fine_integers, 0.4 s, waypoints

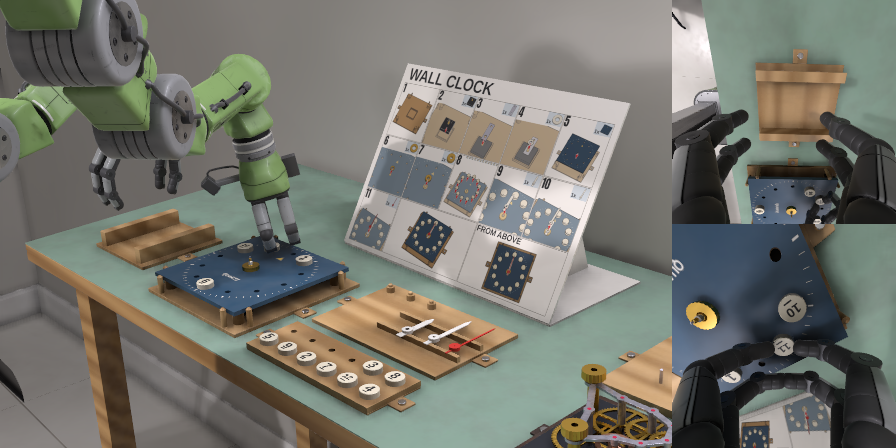R 531 77 30, 16 -9 -98, 54 84 1, 17, tips 18 -16 130, 18 17 130, -18 6 126, -18 -5 127. L 423 305 95, 0 0 -100, 100 0 0, 80, tips 18 48 147, 18 -48 147, -18 -48 146, -18 48 146. Base. Camera -297 -1075 588, 59 73 -35, 76 -64 -6
53086,7715,2995,8310,28407,-569,1728,1792,-1626,13003,1842,1701,13025,-1842,560,12629,-1842,-541,12661,42299,30471,9500,-22168,-22252,-34,7966,1842,4768,14654,1842,-4798,14675,-1842,-4787,14640,-1842,4777,14648,0,0,0

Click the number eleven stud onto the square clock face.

52832,7480,1853,8291,28403,-819,243,1855,-841,12589,1842,294,12423,-1842,-348,12138,-1842,353,12169,42523,30528,9397,-22154,-22240,20,8010,1842,4784,14653,1842,-4830,14674,-1842,-4753,14641,-1842,4787,14641,24,0,1
